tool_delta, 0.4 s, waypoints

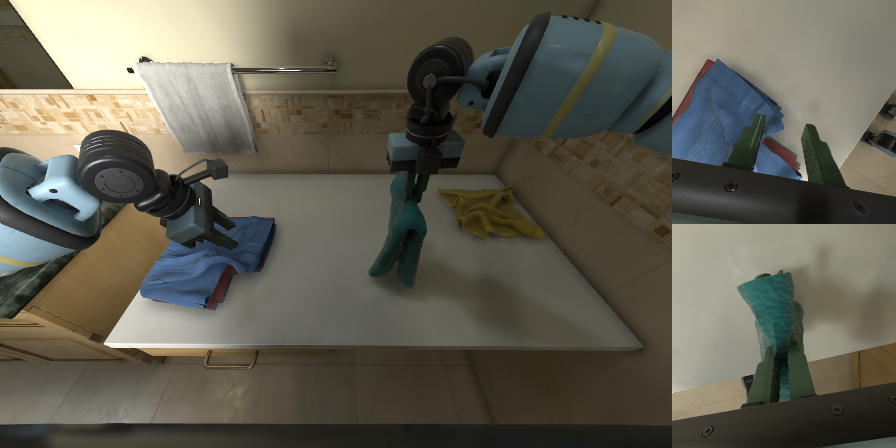R 152 281 353, 6 100 -1, 100 -6 1, 10. L -219 345 307, 26 92 28, 34 18 -92, 39. Base. Head 0 46. Camera 1329, 0 72 70, 100 0 0

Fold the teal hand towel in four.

R500501499501500501496 L501500500 B500500500 E498500
